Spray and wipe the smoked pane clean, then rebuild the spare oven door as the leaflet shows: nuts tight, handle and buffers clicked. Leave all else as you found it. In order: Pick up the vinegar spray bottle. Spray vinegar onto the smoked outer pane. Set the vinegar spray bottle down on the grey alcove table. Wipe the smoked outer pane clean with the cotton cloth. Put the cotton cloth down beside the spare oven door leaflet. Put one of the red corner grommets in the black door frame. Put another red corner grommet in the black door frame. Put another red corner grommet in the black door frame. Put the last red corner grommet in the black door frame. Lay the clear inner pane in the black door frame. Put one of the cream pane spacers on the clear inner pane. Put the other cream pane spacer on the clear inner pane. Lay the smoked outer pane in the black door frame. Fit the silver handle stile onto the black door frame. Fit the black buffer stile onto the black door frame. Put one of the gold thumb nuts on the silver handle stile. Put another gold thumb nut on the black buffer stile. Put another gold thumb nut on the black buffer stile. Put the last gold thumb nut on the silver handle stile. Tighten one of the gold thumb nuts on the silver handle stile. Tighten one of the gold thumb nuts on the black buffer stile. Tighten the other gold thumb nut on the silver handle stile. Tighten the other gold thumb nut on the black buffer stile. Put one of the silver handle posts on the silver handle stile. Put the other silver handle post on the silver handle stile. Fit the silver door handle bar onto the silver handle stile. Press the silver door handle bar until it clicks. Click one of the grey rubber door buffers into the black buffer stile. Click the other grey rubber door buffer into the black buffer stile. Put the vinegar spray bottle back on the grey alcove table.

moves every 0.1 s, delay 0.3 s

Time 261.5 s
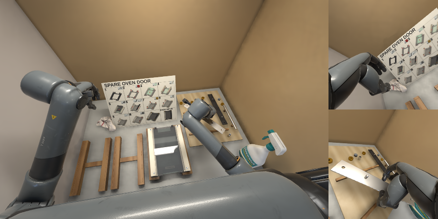C555 R550651346501600501572499570016t517523609i526567609m506545564r486542557e581613252 L424602337500600501515501401035t517479623i526428625m506427625r487460566e407607243

R456501476499460501500e524487496
R457500476499461501500e522486502
R457500477500460501500e520486508
R457500477500460501500e517487515
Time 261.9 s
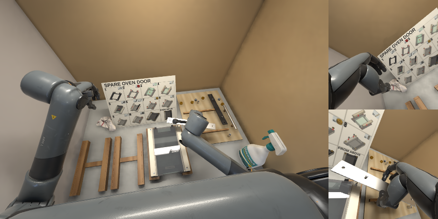C555 R531651335500600501519499598016t517523609i526566609m506545564r486542557e592608248 L424602337500600501515501401035t517479623i526428625m506427625r487460566e407607244

R457500477500460501500e514488522
R457500478499461501500e510489528
R457500478499461501500e505490535
R456500478500460501500
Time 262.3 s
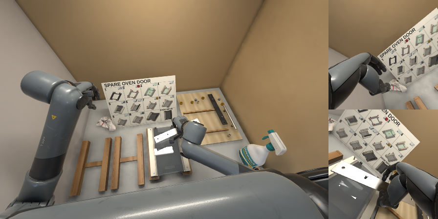C555 R512651325499600501460499592016t517523609i526566609m506545564r486542557e599603254 L424602337500600501515501401035t517479623i526428625m506427625r487460566e407607243

R457501478500460501500
R458503479499461500500
R462510481499464500500
R468516485499469501500
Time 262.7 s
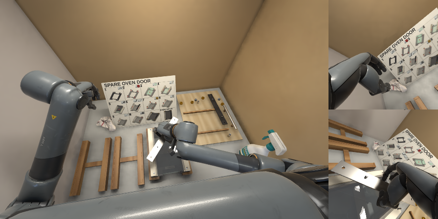C555 R493651314499600501415499553016t517523609i526566609m506545564r486542557e599599270 L424602337500600501515501401035t517479623i526428625m506427625r487460566e407607243

R476517489499476501500
R485516493500483501500
R492509497500492501500
hold
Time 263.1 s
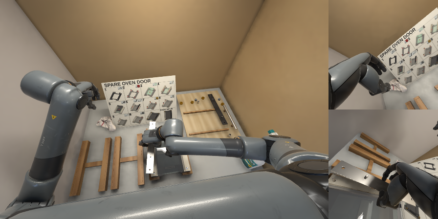C555 R480657306500600500400500509016t517523609i526566609m506545564r486542557e591597286 L424602337500600501515501401035t517479623i526428625m506427625r487460566e407607243

hold
R501500501500500500500
hold
hold
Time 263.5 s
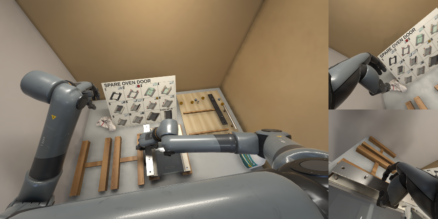C555 R478660305499600500400499501016t517523609i526566609m506545564r486542557e588596289 L424602337500600501515501401035t517479623i526428625m506427625r487460566e407607243

hold
R502500499499500500500
R503502499499500499500
R504502500499501499500
R505502500499501499500
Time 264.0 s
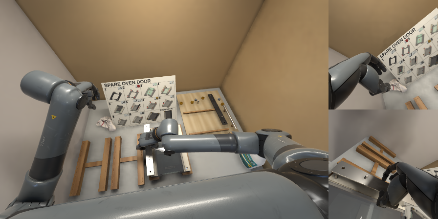C555 R478660305499600499400499501016t517523609i526566609m506545564r486542557e589596289 L424602337500600501515501401035t517479623i526428625m506427625r487460566e407607243

R505502500499501498500
R504502500499500498500
R504502500499500499500
R504502500499501499500
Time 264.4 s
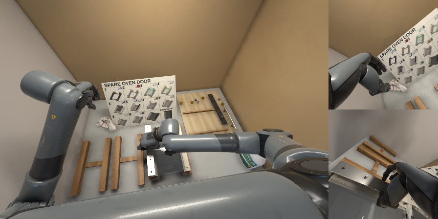C555 R480661305501600498400501502016t517523609i526566609m506545564r486542557e589596289 L424602337500600501515501401035t517479623i526428625m506427625r487460566e407607243

R503503499
R502503500
R501503500
R500503500
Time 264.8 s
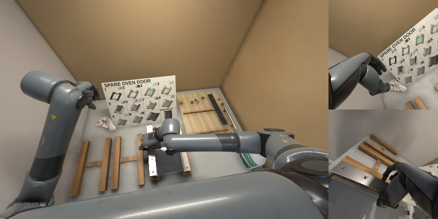C555 R482662305503600496400503503016t517523609i526566609m506545564r486542557e590595289 L424602337500600501515501401035t517479623i526428625m506427625r487460566e407607243

R500503499
R500503500
R500503500
R500503500t501507497m500500499
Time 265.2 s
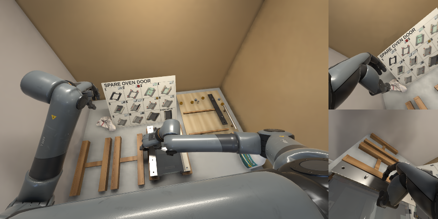C555 R482664305503600496400503503016t517523609i526566609m506545564r486542557e590596288 L424602337500600501515501401035t517479623i526428625m506427625r487460566e407607243

hold
hold
hold
R500504500
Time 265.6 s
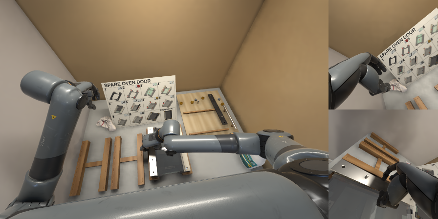C555 R482665305503600496400503503016t517524608i526566609m506545564r486542557e590596288 L424602337500600501515501401035t517479623i526428625m506427625r487460566e407607243

R500507499
R500508499
R500510499
hold
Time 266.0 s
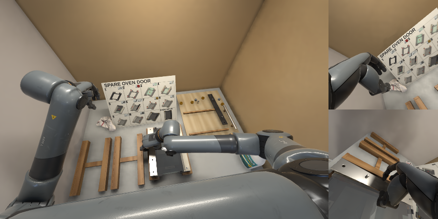C555 R482666306502600496400503503016t517524608i526566609m506545563r486542557e589596288 L424602337500600501515501401035t517479623i526428625m506427625r487460566e407607244

hold
R500509499
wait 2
R499508499
R499506499
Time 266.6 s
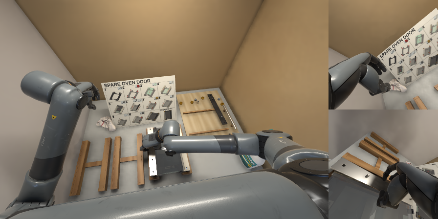C555 R481666306502600497400502503016t517524607i526567608m506545563r486542557e589597288 L423602337500600501515501401035t517479623i526428625m506427625r487460566e406607244

R499505499
R498504499
R499504500
R501504500
hold
R501504499
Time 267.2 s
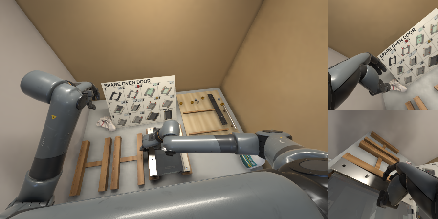C555 R481666306503600496400503503016t517524608i526566608m506545563r486542557e589597288 L423602337500600501515501401035t517479623i526428625m506427625r487460566e406607244

hold
R500505499
R500506499
R500507499
R500509499
R500510499
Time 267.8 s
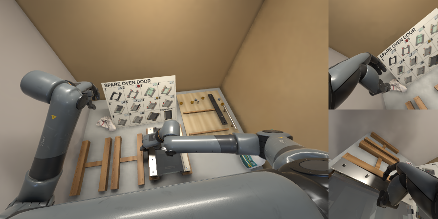C555 R482666306502600496400503503016t517524608i526567609m506545563r486542557e589597288 L424602337500600501515501401035t517479623i526428625m506427625r487460566e407607244

hold
hold
hold
R500507499
R500504499
